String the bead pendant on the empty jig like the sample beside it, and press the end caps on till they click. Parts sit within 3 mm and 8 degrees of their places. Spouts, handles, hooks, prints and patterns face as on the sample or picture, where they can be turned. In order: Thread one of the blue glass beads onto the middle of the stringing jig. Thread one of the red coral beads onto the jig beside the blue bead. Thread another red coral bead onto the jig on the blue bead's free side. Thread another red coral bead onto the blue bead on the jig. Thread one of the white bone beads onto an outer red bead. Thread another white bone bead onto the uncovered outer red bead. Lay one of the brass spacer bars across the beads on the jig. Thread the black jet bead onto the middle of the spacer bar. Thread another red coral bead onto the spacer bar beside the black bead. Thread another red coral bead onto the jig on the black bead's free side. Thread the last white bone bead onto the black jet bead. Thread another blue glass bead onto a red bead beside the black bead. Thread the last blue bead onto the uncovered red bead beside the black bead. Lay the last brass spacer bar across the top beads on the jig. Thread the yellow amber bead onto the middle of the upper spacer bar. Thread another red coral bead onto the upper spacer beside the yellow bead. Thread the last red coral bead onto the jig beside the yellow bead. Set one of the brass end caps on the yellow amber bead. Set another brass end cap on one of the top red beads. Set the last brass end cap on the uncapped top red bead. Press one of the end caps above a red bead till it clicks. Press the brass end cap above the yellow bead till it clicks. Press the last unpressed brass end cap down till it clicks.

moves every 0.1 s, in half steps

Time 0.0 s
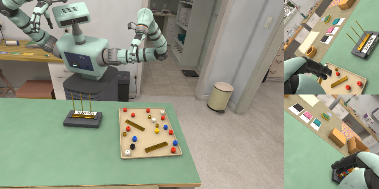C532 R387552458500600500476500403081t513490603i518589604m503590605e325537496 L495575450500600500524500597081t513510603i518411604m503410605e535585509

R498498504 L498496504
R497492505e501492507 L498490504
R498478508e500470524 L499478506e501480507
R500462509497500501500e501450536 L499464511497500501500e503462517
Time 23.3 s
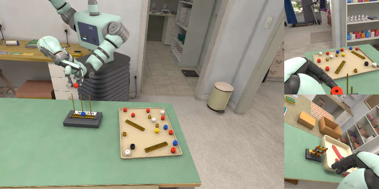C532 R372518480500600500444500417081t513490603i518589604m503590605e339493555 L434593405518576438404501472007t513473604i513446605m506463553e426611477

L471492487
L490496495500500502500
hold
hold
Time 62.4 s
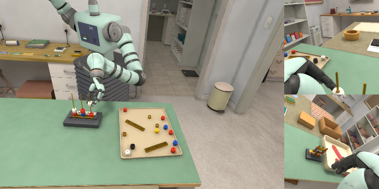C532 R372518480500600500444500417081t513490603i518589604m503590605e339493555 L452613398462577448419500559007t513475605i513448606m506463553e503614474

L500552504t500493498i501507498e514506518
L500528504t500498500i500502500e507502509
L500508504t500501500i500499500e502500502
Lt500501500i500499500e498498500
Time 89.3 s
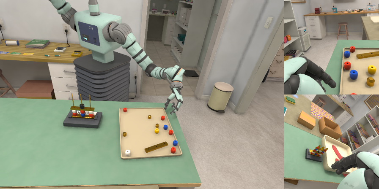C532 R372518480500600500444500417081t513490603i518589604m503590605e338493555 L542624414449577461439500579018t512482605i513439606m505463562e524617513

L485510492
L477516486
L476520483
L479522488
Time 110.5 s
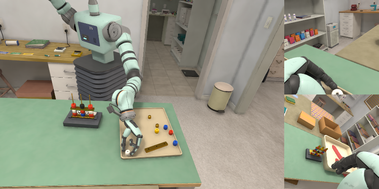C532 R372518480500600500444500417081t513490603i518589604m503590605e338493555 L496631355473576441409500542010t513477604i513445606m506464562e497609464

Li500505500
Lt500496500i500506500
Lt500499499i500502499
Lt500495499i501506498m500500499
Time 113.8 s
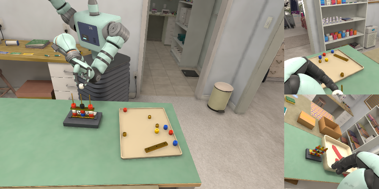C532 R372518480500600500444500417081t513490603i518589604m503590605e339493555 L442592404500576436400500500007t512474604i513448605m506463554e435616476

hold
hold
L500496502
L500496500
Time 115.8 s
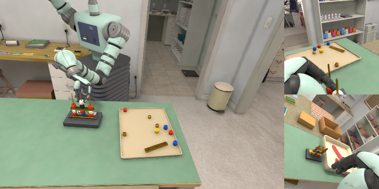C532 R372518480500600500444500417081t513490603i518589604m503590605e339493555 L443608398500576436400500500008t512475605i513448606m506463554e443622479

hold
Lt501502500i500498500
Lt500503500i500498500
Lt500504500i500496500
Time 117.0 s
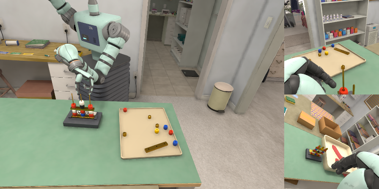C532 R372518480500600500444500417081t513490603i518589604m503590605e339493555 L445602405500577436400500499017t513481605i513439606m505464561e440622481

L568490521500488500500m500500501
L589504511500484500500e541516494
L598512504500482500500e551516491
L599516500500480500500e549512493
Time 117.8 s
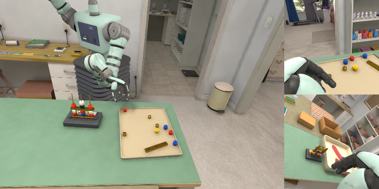C532 R372518480500600500444500417081t513490603i518589604m503590605e339493555 L487609406521577439406500467018t513482605i513439606m505464562e457627479

L593522493500472500500e533496487
L593524491498472500500e527494487
L593524491498474498500
L594524490500476498500
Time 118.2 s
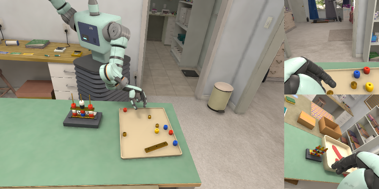C532 R372518480500600500444500417081t513490603i518589604m503590605e339493555 L508615403533577445414500449018t513482605i513439606m505464562e465626476

L592526489500478500500
L590528487500482500500e554490487
L584528486498486498500
L564522488498490500500
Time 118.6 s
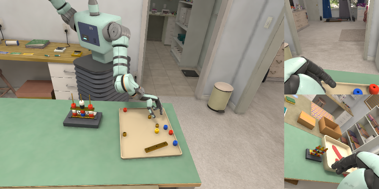C532 R373518480500600500444500417081t513490603i518589604m503590605e339493555 L528622400540577450422500438018t513482605i513439606m505464562e476623472

L539516492
L516506498500498500500
hold
hold
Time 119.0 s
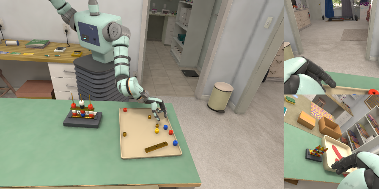C532 R372518480500600500444500417081t513490603i518589604m503590605e338493555 L531624399541577451423500436018t513482605i513439606m505464562e479622471

hold
L505502494
L511508487498496500500
L516514482498492500500
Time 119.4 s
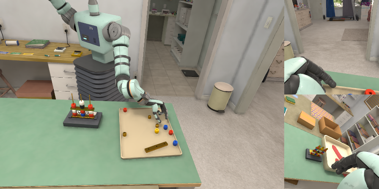C532 R372518480500600500444500417081t513490603i518589604m503590605e339493555 L533626397542577451424500435018t513482605i513439606m505464562e480621470

L518520478500490500500
L514524483500490500500e498480478
L507520491500494500500t500497500i500504500e493488485
L504512496t500494500i500507500
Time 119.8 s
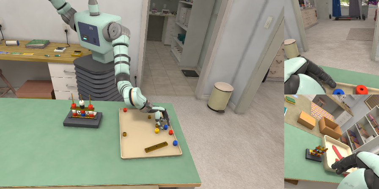C532 R372518479500600500444500417081t513490603i518589604m503590605e339493555 L536632393544577454428500430016t513480605i513441606m505464562e480617466

L502504500
Lt500495500i500507500
Lt500496500i501507500
Lt500495500i501507500
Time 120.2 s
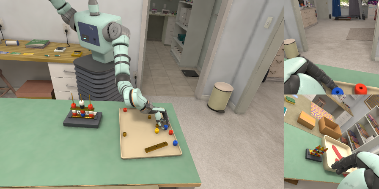C532 R372518480500600500444500417081t513490603i518589604m503590605e339493555 L536632393544577454428500430008t513476605i513447606m505464562e480617466

Lt500496499i500505498
Lt501492497i501508496m500500498
L498494502m500500497
L498490504t500489497i501509497
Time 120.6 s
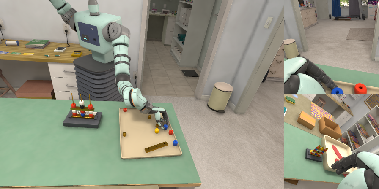C532 R372518480500600500444500417081t513490603i518589604m503590605e339493555 L536632393544577454428500430007t513475604i513448605m505463560e480617466

L500476504t500490498i501509498m500500497
L498462504
L483452506
L465446510500504498500t501491498m500500497
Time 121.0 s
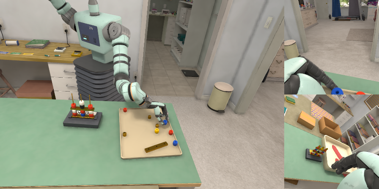C532 R373518480500600500444500417081t513490603i518589604m503590605e339493555 L533624393544577454428500431007t512475605i513448606m506463558e478616465

L438446514500506498500
L418450516500508500500
L408456517500510500500m500500498e445508508
L408462519500512500500e447508511
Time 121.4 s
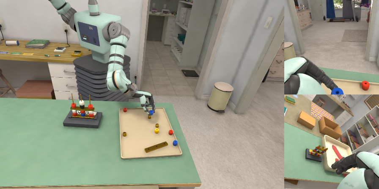C532 R372518480500600500444500417081t513490603i518589604m503590605e339493555 L515614396541576450423500436007t512475605i513448606m506463555e467618466

L406464518500512500500
L406466518500514500500m500499499
L404468516500516500500e430496515
L404468516500516500500e432494517
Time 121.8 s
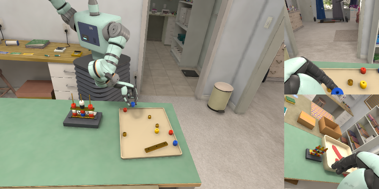C532 R372518480500600500444500417081t513490603i518589604m503590605e339493555 L494607400535576446416500446007t512475605i513448606m506462554e453619469

L402468516500516500500e440494518
L404470516502516500500e446494519
L404472516502516500500e448490519
L404472514500516500500e448488519
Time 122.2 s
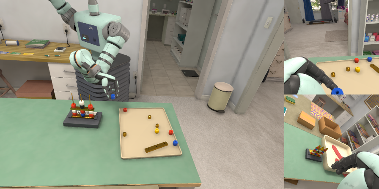C532 R372518480500600500444500417081t513490603i518589604m503590605e339493555 L472601403528577442410500457007t512475605i513448606m506462554e441617474

L404474514500516500500
L404474512500514500500e454484513
L402474510500512500500e465482506
L403474508500512502500e470480503
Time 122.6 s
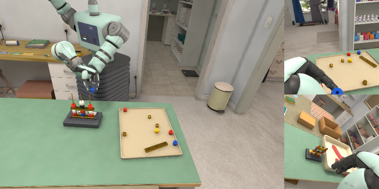C532 R372518480500600500444500417081t513490603i518589604m503590605e339493555 L451596405522576439406500466007t512475605i513448606m506462554e431614477

L405476504500510502500e470476499
L411480501500508500500e472472495
L432486497500508500500e479476494
L456490494e487482493
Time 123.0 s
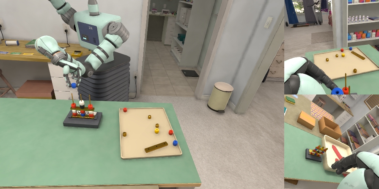C532 R372518480500600500444500417081t513490603i518589604m503590605e339493555 L433593404519576438404501472007t512475605i513448606m506462554e425609476

L480494496e495490493
Lt502490498
hold
L502498502
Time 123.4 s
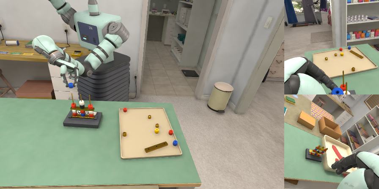C532 R372518480500600500444500417081t513490603i518589604m503590605e339493555 L432593404518576438404500472007t513475605i513448606m506462554e424608476

hold
hold
hold
L502498500
hold
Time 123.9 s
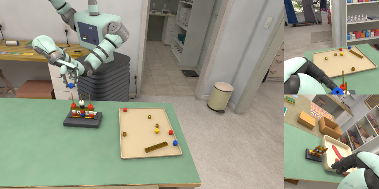C532 R372518480500600500444500417081t513490603i518589604m503590605e339493555 L432593404518576438404500472007t513475605i513448606m506462554e424608476

L502498502
hold
hold
L503496494
L505498486
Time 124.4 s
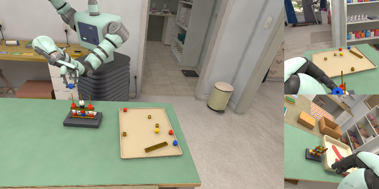C532 R372518480500600500444500417081t513490603i518589604m503590605e339493555 L432593402518576438404500472007t513475605i513448606m506462554e425608475

L508498483
L510500481
L508502485
L505504490
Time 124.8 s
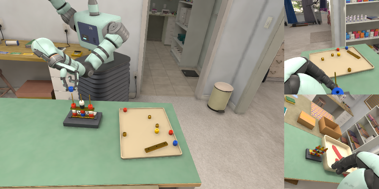C532 R372518480500600500444500417081t513490603i518589604m503590605e339493555 L433594398518576438404500472007t513475605i513448606m506462554e426607472

L502506496e496500504
L502508500
L500508502
L500514502
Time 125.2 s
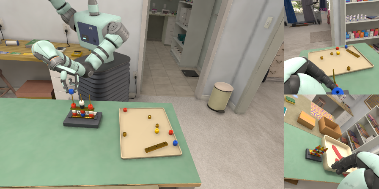C532 R372518480500600500444500417081t513490603i518589604m503590605e339493555 L433597398518576438404500472007t513475605i513448606m506462554e426607473

L502530504
L502546504
L500548502
L500544502t500493498i501507498
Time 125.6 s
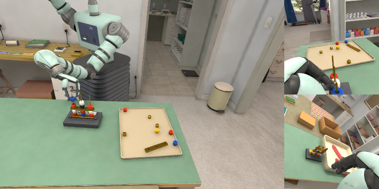C532 R372518480500600500444500417081t513490603i518589604m503590605e339493555 L434607398518576438404500472007t513475605i513448606m506462554e428612476

L502528502t500498499i500502499
L502508502t500501500i500499500
Lt500501500i500499500
Lt500502500i500498500
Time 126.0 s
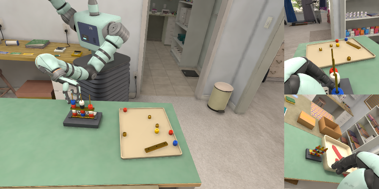C532 R372518480500600500444500417081t513490603i518589604m503590605e339493555 L434610398518576438404500472010t513476605i513446606m506462554e429613477

Lt500502500i500498500
Lt500505500i500495500m500500501
Lt500503500m500502503
Lm500501503
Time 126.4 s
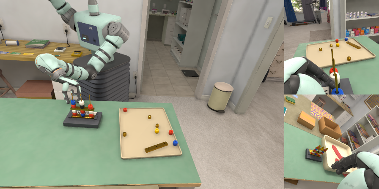C532 R372518480500600500444500417081t513490603i518589604m503590605e339493555 L434610398518576438404500472015t513480605i513442606m506463555e429613477

Li500499499m500501506
L500496504m500500505
L497488514m500500505
L496476524t500502499i500498500m500500502e495500506
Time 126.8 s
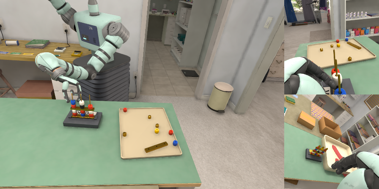C532 R372518480500600500444500417081t513490603i518589604m503590605e339493555 L433608400518576438404500472015t513480605i513441605m506464561e428613478

L497470534m500500502e495502508
L504470539e497506512
L535478532500502500500t500501500e522518504
L570488521500504500500
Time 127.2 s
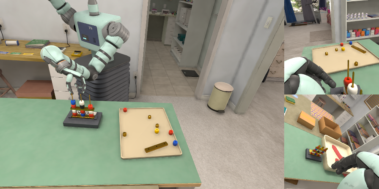C532 R372518480500600500444500417081t513490603i518589604m503590605e339493555 L438603406517576438404500474018t513482604i513440605m506464563e430616480

L592498509e550532499
L603504498500504500500e548528499
L605508491500504500500e550524499
L604510489500504498500
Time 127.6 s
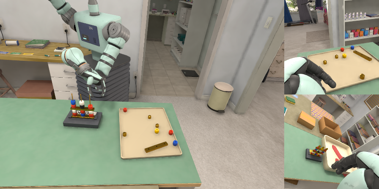C532 R372518480500600500444500417081t513490603i518589604m503590605e339493555 L460605405514577437403499477018t513482604i513440605m506464563e441622480

L602510486500506498500
L602510484500506500500
L602512482500506500500
L603514480498508500500e589512493
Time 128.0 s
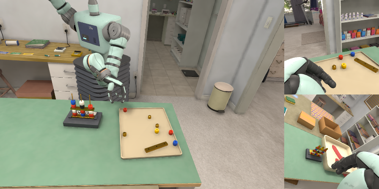C532 R372518480500600500444500417081t513490603i518589604m503590605e339493555 L483608401512577437402500482018t513482604i513440605m506464563e458626478

L601514478498508500500e595508496
L601514478500508500500e589500499
L599514476500508500500e586494503
L597516476498508500500e586490505
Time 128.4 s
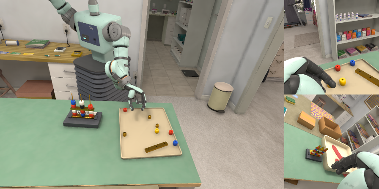C532 R372518480500600500444500417081t513490603i518589604m503590605e339493555 L505612395508577436401500488018t513482604i513440605m506464563e478627478

L597516474498506500500e584486505
L597518472500506500500e580480504
L596520468500506500500e578474504
L594520465498504500500e572468501
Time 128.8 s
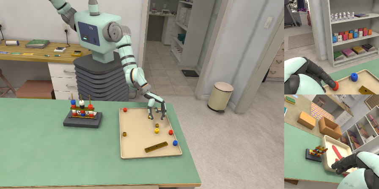C532 R372518480500600500444500417081t513490603i518589604m503590605e339493555 L527617388505577436400500493018t513482604i513440605m506464563e496622479

L590522463498504500500e565464495
L582524460500504500500e553460489
L560520466e536466486
L535514475498502500500
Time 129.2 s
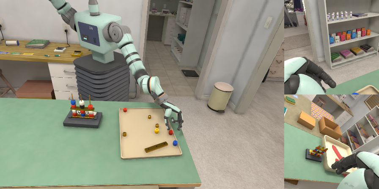C532 R373518480500600500444500417081t513490603i518589604m503590605e338493555 L543622379503577436400500495018t513482604i513440605m506464563e507614477

L515506488
hold
hold
hold
hold
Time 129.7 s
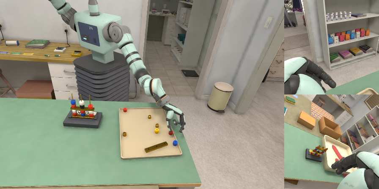C532 R372518480500600500444500417081t513490603i518589604m503590605e338493555 L544623378503576435400500495018t513482604i513440605m506464563e508613476

L500498502
L498500498
L499504490
L500510482
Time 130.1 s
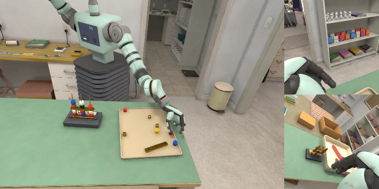C532 R372518480500600500444500417081t513490603i518589604m503590605e338493555 L544624376503576435400500495018t513482604i513440605m506464563e508612475

L501518474
L501522474500500500500
L500524482
L499516490t500495500i500504500
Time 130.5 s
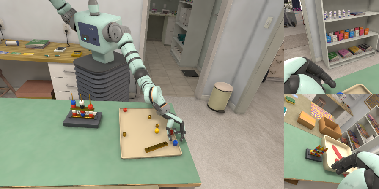C532 R372518479500600500444500417081t513490603i518589604m503590605e338494555 L544630371503577436400500495018t513482604i513440605m506464563e507609471

L498506498
Li500504500
L500498504t500496500i500504500
Lt500496500i500504500
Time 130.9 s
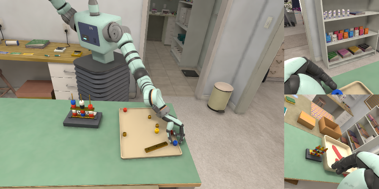C532 R372518480500600500444500417081t513490603i518589604m503590605e338493555 L544631370503577436400500495011t513477604i513444605m506464563e506609470

Li500504500
Lt500496500i500504500
Lt500499500i500501500
L500494504t500496499i501505499m500500498
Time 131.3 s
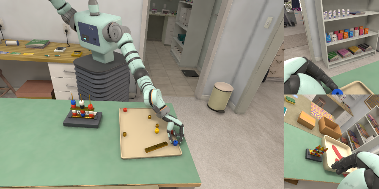C532 R372518480500600500444500417081t513490603i518589604m503590605e338493555 L544631370503577436400500495008t513475605i513446606m506464563e506609470

Lm500500497
L498494504t500494498i501507498
Lm500500497
Lm500500497
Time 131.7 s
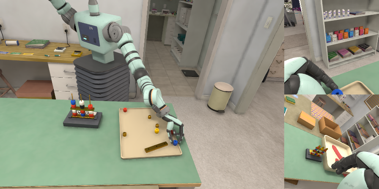C532 R372518480500600500444500417081t513490603i518589604m503590605e338493555 L544631370503577436400500495006t513474604i513447605m506464560e506609471

Lt501494499
Lt501493499m500500498
L500494502m500500498
L500490502
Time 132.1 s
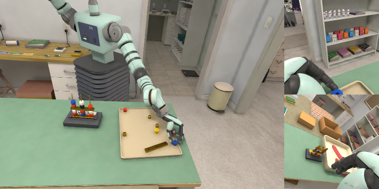C532 R372518480500600500444500417081t513490603i518589604m503590605e338493555 L544631370503577436400500495006t513474605i513448605m506464557e506609471

L500476504t501493498m500499498
L497460506i501507498
L483448510500504500500
L466442517500506500500
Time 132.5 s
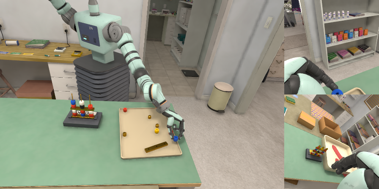C532 R372518480500600500444500417081t513490603i518589604m503590605e338493555 L542624371502577436400500497007t513474604i513447605m506463555e506609470

L443444526500510500500t501492498m500500499e491518511
L424448534500514500500e484526516
L418454540500516500500e474530515
L416458540500518500500e471530513
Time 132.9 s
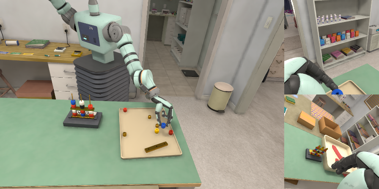C532 R372518480500600500444500417081t513490603i518589604m503590605e338493555 L527613378496576436400500506006t513474604i513447605m506463554e502615474

L412462539500522500500e469526511
L412464539500524500500e467524509
L412464537502526500500e467520505
L410466537502528500500e464518502
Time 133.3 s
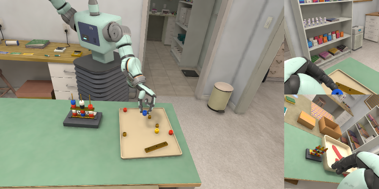C532 R372518480500600500444500417081t513490603i518589604m503590605e338493555 L508605386485577437403501523006t513474604i513447605m506463554e495621476

L410466537500528502500e460516500
L410468537500526502500e456514497
L408470537500524500500e450510493
L406470537502524500500e444508492
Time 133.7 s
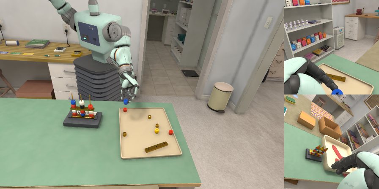C532 R372518480500600500444500417081t513490603i518589604m503590605e339493555 L488599394474576441409501541006t513474604i513447605m506463554e486624476

L406472535502522500500
L406472533500520500500
L405474528500518500500
L409478525500514502500e435496491
